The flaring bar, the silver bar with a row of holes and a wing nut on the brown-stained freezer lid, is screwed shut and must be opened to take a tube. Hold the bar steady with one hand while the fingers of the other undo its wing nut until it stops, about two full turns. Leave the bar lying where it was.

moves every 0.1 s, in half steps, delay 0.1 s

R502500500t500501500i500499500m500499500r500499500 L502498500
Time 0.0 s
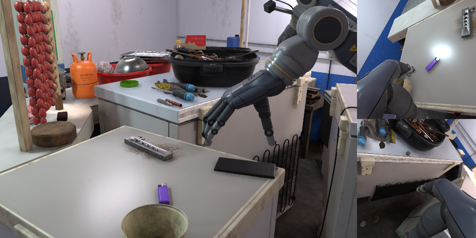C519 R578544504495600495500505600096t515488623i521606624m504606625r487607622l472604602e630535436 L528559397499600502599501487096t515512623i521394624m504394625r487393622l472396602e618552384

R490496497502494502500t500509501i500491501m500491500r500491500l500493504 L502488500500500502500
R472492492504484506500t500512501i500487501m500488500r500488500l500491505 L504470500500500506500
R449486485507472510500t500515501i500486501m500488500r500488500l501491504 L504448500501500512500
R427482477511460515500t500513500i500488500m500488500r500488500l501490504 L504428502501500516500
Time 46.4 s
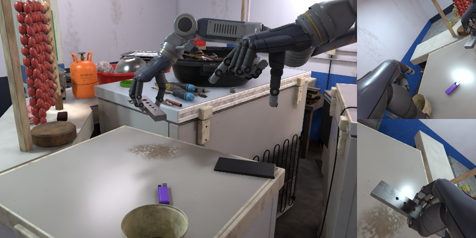C519 R478563474499600503408500461026t516528624i520569626m504569625r487570621l472564609e578520474 L529533397466594504593534488072t515512623i515395624m506456575r490460566l479461559e604562385

R506454498e498454506 L502460500e500460500
R504454500e498454506 L502458500e500458500
R504456500e498454506 L504460500e500460500
R504454500e498454506 L504460500e500460500
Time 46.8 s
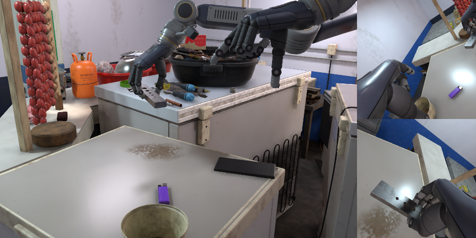C519 R478555474499600503408500461026t516528624i520569626m504569625r487570621l472564609e578512474 L529524397466594504593534488072t515512623i515395624m506456575r490460566l479461559e604553385

R506460498e498456506 L504464500e504462498
R506468498e500462506 L504472500e510468499
R506482500e500476506 L504484498e508482501
hold
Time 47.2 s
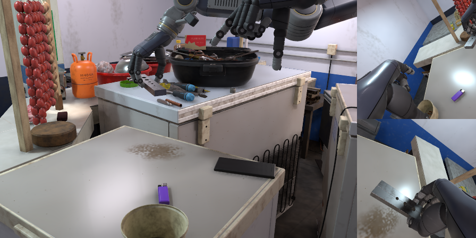C519 R478548474499600503408500461026t516528624i520569626m504569625r487570621l472564609e578505474 L529518397466594504593534488072t515512623i515395624m506456575r490460566l479461559e606546385

R504494500 L502498500
hold
hold
hold
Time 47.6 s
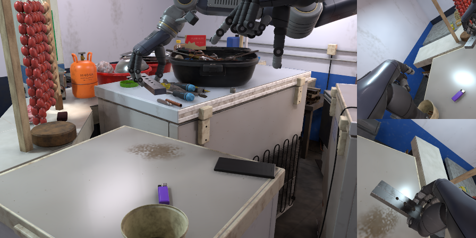C519 R478548474499600503408500461026t516528624i520569626m504569625r487570621l472564609e578505475 L529518397466594504593534488072t515512623i515395624m506456575r490460566l479461559e605547385

hold
hold
hold
hold
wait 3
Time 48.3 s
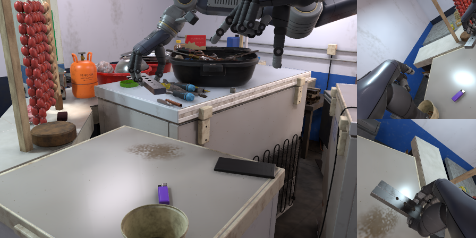C519 R478548474499600503408500461026t516528624i520569626m504569625r487570621l472564609e578505475 L529518397466594504593534488072t515512623i515395624m506456575r490460566l479461559e605546385

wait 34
R510498495494502502500 L502500504498508500500t500497501i500508502
R517502489486504501500 L499504510498516500500t500489502i500517502
R525508482478504501500 L497506516496524500500t500489501i500516501
R529510478470506500500 L495510522494530498500t500488500i500511500
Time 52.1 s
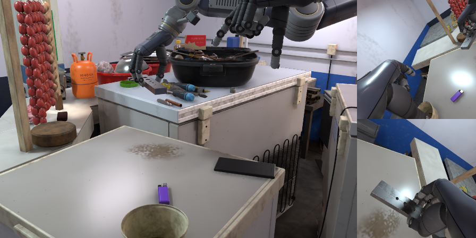C519 R480549473498600496407497463026t516528624i520569626m504569625r487570621l472564609e580509472 L528519399467594505592534480059t515505625i515407626m506456575r490460566l479461559e605546384

R534516474464508500500 L494510524494534498500t500490500i500510500
R534518472462510502500 L494510524494536498500t500489500i500512500
R536518470462510502500 L494510524492536499500t500488500i500511500
R536518470460510499500 L494510524492534499500t500490500i500505500
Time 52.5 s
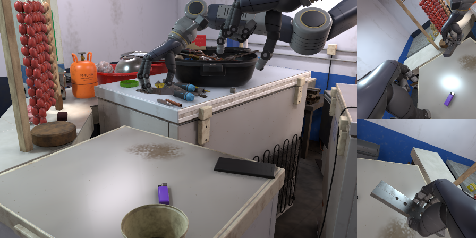C519 R486553466496595469405487471026t516528624i520568626m504569625r487570621l472564609e585518465 L526521404470595508584530455038t515492625i515422626m506456575r490460566l479461559e603544383

R536518470460508499500 L492510524494534498500t500490500i500505500
R536520470460508499500 L492510526494534498500t500499500i500502500
R536520472460510499500 L494510526494536498500t500493499i501512498m500500498r500499499l500500499
R536522470460510497500e523520477 L494510526494536498500t500498500i500502500m500501500r500499500l501500500
